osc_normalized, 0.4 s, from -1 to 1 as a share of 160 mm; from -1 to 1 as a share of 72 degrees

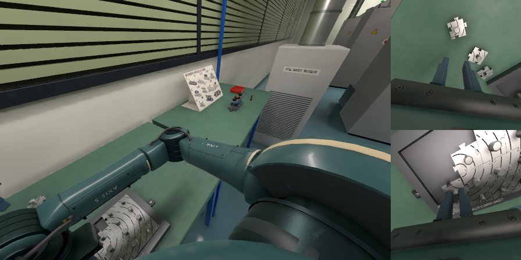R 300 101 57, 0 0 -100, 4 -100 0, 13. L 580 262 110, 0 0 -100, -64 -77 0, 28. Base. Camera 96 -56 495, 62 -52 -59, -64 -77 0

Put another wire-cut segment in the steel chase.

[0.002, 0.000, -0.033, -0.005, 0.005, -0.007, 0.99, 0.000, 0.000, 0.000, 0.000, 0.000, 0.000, 0.48, 0.000, 0.000, 0.000]
